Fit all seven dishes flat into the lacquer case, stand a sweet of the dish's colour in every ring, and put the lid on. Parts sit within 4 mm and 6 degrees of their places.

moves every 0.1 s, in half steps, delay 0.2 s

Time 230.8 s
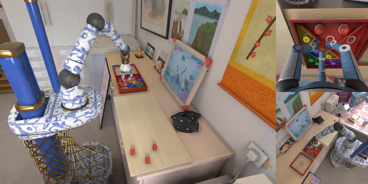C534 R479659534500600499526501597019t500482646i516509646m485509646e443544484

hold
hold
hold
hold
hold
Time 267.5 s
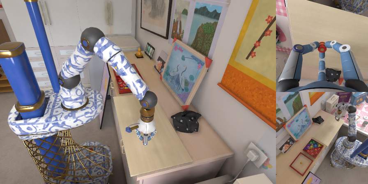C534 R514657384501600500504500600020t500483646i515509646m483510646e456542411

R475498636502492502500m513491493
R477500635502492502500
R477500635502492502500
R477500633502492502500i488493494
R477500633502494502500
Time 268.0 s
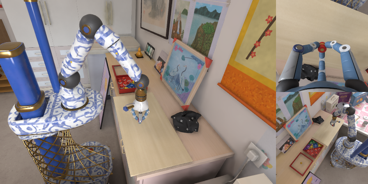C534 R508657421501600500497500600019t500484646i515509646m483510646e452535427

R477500633500494502500
R479498633500492500500
R477498635502492500500
R477500633502492502500
R477500635502492502500t500508496i490495495m511492494
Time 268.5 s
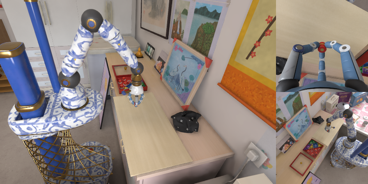C534 R502657457501600499490501600019t500484646i515509646m483510646e450533442

R477500635502492502500t500507497i492496496m510493495
R479500633502494500500
R477500633502494500500t500509496i490495495m511493494
R477498635502492500500i490494495m512493494
R477500633502492500500t500511495i488493494m513492493
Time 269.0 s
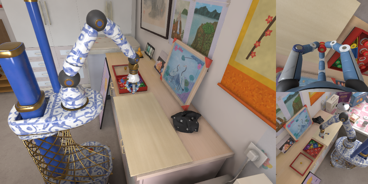C534 R496657493500600500484501599020t500483646i515509646m483509646e452536457

R476502631502492500500
R477502635502492500500
R477504633502492500500e502542577
R479506625502494500500
R482508612502494500500
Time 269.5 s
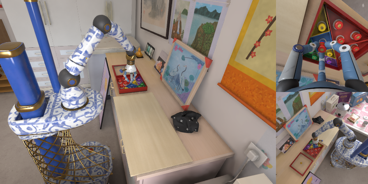C534 R490657530500600499477501597019t500483646i515509646m483509646e454545476

R487508585
R492506554502496500500
R496504527t500509496i491495495m511493494
R500502510t500508497i492496496m510494495
Rt500507498m509494496
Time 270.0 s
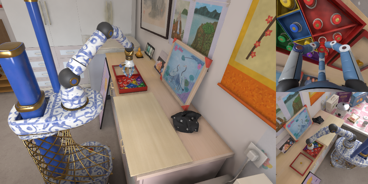C534 R487659550500600500473500596019t500483646i515509646m483510646e454555488

Rt500507497
hold
hold
hold
hold
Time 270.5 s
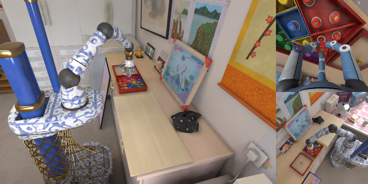C534 R487659550500600500473500596020t500483646i515509646m483510646e454555488

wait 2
R502502498
R502506498
R502514498
R502522498
R502528500t499507497i493495497m510494495
R502530500
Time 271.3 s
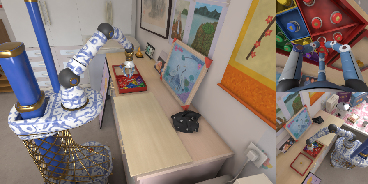C534 R487662550500600500473500596020t500483646i515509646m482510646e455556489

R502530500
R500526500
R500516500
R500508498
hold
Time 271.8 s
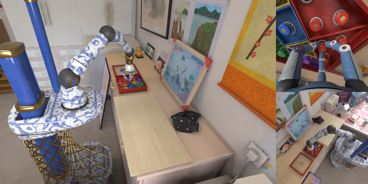C534 R487670550500600500473500596020t500483646i515509646m483510646e456560491

R500500500
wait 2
Rt500504498i496498498m505497498
Rt500501500i499500500m501500500
Rt500499500i501500500m499500500
Rt500498500i501501500m499501500
Rt500498500i502501500m498501500
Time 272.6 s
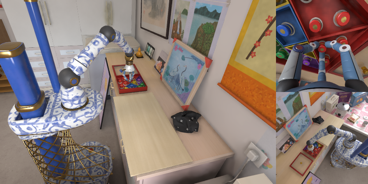C534 R487670550500600500473500596022t500482647i516509646m482511646e456560491

Rt500497500i503502500m498501500
Rt500496500m497501500
Rt500496500i502501500m499501500
Ri502501500
hold
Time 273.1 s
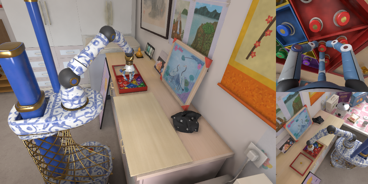C534 R487670550500600500473500596029t500478647i519511646m479512647e456560491

R500496500
R500486500
R500468500
R500448500
R499444506500506500500
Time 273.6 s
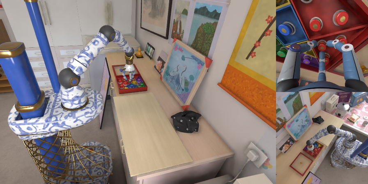C534 R487667550500600500473500596032t500476647i521512646m479512647e456558490

R497458517500514500500
R496478539498526500500
R494494562498542500500
R492506574500550500500
R490508577500552500500
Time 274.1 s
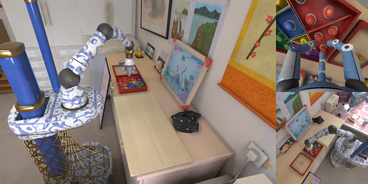C534 R486658558500600500492500600032t500476647i521512646m479512647e452559493

R492508562500544500500
R492506542502528500500
R497504521502514500500
hold
hold
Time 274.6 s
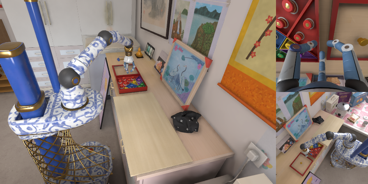C534 R485659572500600499525501597032t500476647i521512646m479512647e450570503

R500500500
hold
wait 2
B500502500
B500509500
B499518500
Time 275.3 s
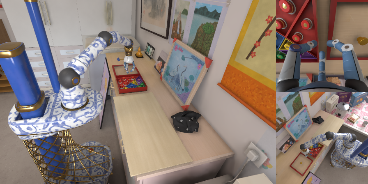C534 R485660572500600500526500597032t500476647i521512646m479512647e450570504

B499527500
B499534501
B499539501
B499541501
B499541500
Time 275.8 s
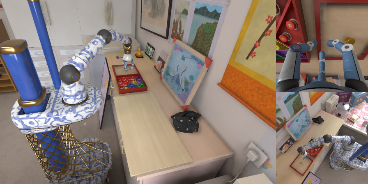C534 R480660587500600500525500597032t500476647i521512646m479512647e445570518

B499539500
B499534500
B499526501
B500518501
hold
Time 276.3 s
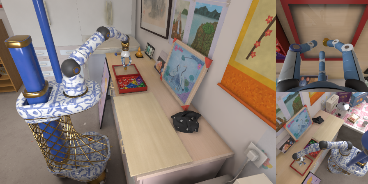C534 R475660605500600500525500597032t500476647i521512646m479512647e440570536

hold
hold
hold
hold
hold
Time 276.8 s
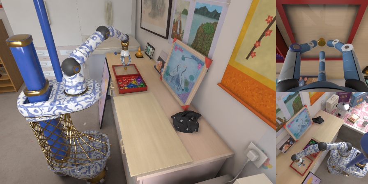C534 R474660607500600500525500597032t500476647i521512646m479512647e439570538

R502502500t500498500i502501500m498501500
R502506500t500495500i504503500m496502500
R502512498m496502500
R502522498
R502530500
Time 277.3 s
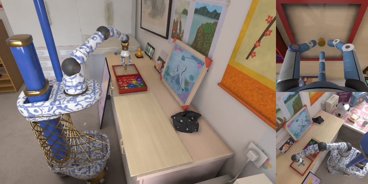C534 R474661607500600500525500597039t500472647i524514646m476514647e440571538

R502536500i501500500
R500532500
R500526500
R500516500
R500508500
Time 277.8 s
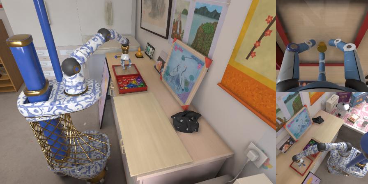C534 R475669607500600500525500597041t500471647i525515647m475515647e441575540

hold
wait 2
Rt500506500i496498500m504497500
hold
Rt500506500i496498500m504497500
Rt500506500i496497500m504497500
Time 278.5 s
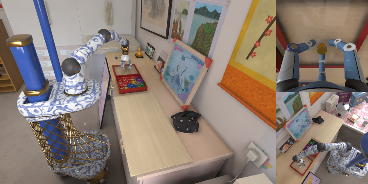C534 R475670607500600500525500597037t500474647i524514647m477513647e441576540

Rt500506500i496497500m504498500
Rt500506500i496497500m505498500
Rt500506500i495498500m505498500
Rt500500499i495498500m505497500
R500500500i495498500m500500499
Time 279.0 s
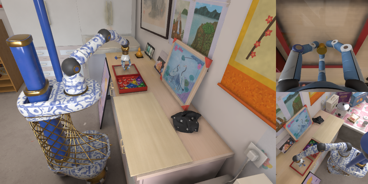C534 R475670607500600500525500597023t500482647i518510647m482510647e441576540

Rt500503499i499499500m502498499
Rt500508498i496497497m506497497
Rt500511496i493495495m511494495
Rt500511495i490494494m513492494
Ri489494494
R500494500t500509496
R500486500
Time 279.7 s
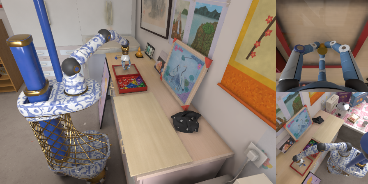C534 R475671607500600500525500597017t500485646i514508646m485510646e441576540

R500466500
R500438500
R499426496
R500434490
R506456473500500500500
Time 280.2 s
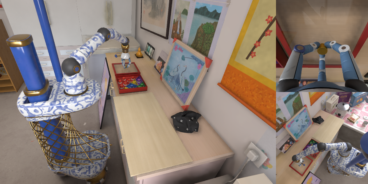C534 R475662607500600500525500597016t500485646i514509646m485510647e440570538

R514478447
R520492422
R524496405
R524496397
R524496395
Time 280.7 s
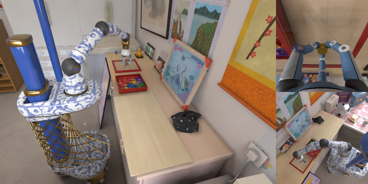C534 R478654594500600500525500597016t500485646i514509646m485510647e441557527

R524496395
R526498397
R525500399
R524502397500502500500
R524502397
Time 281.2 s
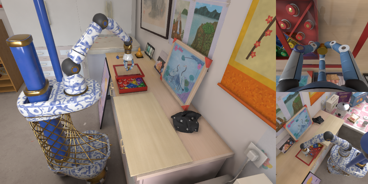C534 R484654566500600501525499597016t500485646i514509646m485510647e442545511

R523502403
R518504422
R512502449
R508502472
R502500490
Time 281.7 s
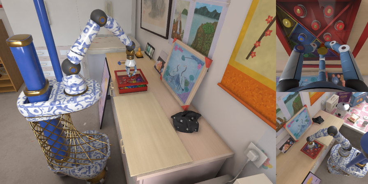C534 R490656542500600501525499597016t500485646i514509646m485510647e443540500

R499498496498500498500
hold
hold
hold
hold
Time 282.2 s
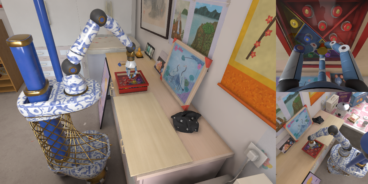C534 R490656539501600500525500597016t500485646i514509646m485510647e443540500

hold
hold
R500498500
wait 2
R502500500502500502500
R502502498503498504500
R503502495503498506500
R504504497501500506500
R502506498
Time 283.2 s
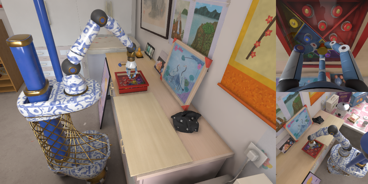C534 R491657539498600501525499597016t500485646i514509646m485510647e445540499

R498508500
R494506501
R494504503
R496504503
R496506501500500498500
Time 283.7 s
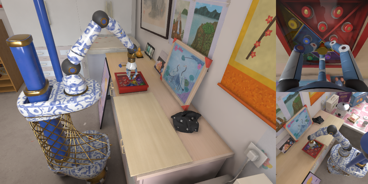C534 R490659539497600501525499597016t500485646i514509646m485510647e446542500

R498506500499500496500t501508497m512493494
R498508500499500496500
R500508500497500496500
R500506500497500496500
R500504500499500496500
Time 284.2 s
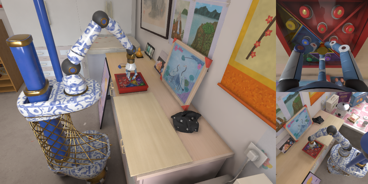C534 R490662539499600500525500597016t500485647i514509646m485510647e446542502

hold
R500500500500500498500
hold
R500500500500500500500
hold
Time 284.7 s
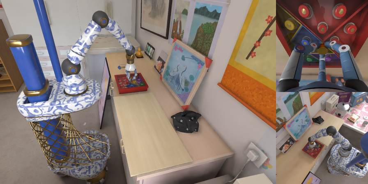C534 R490663540502600499525500597016t500485646i514509646m485510647e445542503

Rt501506498i492495496m509495496
Rt500502499i497498499m503498499
Rt500499500i501500500m499500500
Rt500498500i501501500m499501500
Rt500498500i502501500m498501500
Rt500497500i502501500m498501500
Rt500493500i505503500m495503500
Rt500485500i512507500m489506500
Rt500481499i517509499m484508499
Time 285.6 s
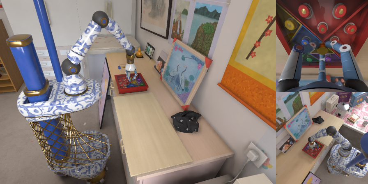C534 R490663540502600499525500597023t500481646i517510646m483511647e445542503

Rt500483499i515508500m489505500
Rt500493500i510505500m496501500
Rt500501501i502501501
Rt500505501m502499500
Ri498499501
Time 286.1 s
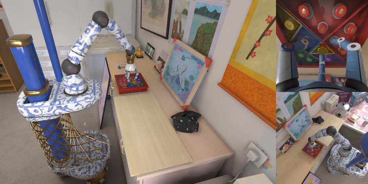C534 R490663539502600499525500597057t500463646i533519646m470517646e445542502

hold
R500502498i497499500
R500500498
R500492500i497498500
R500478500
R500448500i498499500
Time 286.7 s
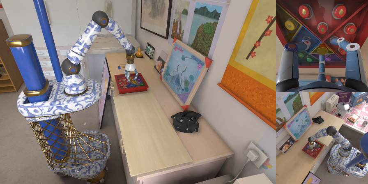C534 R490662539501600499525500597052t500467647i531518647m471517646e445542502

R498422498i499499500
R484410490
R473408480500500502500
R465410473501500504500
R465422473
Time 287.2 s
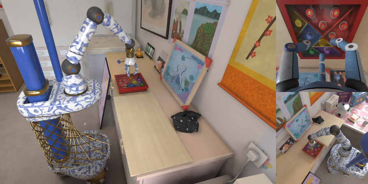C534 R488645538502600500525500597050t500467647i529516647m471517646e434533495

R477450483
R491474493
hold
hold
R500500500500500502500
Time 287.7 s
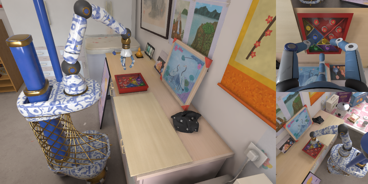C534 R482630534501600500525500597050t500467647i529516647m471517646e426528489

hold
hold
hold
hold
hold
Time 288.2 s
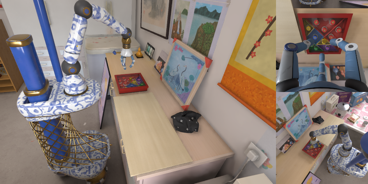C534 R482630534500600500525500597050t500467647i529516647m471517646e426528489

hold
hold
hold
hold
hold
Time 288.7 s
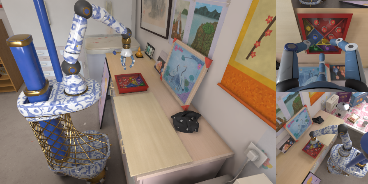C534 R482630534500600500525500597050t500467647i529516647m471517646e426528489

hold
hold
hold
hold
hold
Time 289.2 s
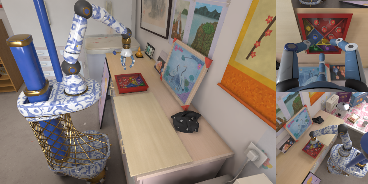C534 R482630534500600500525500597050t500467647i529516647m471517646e426528489

done
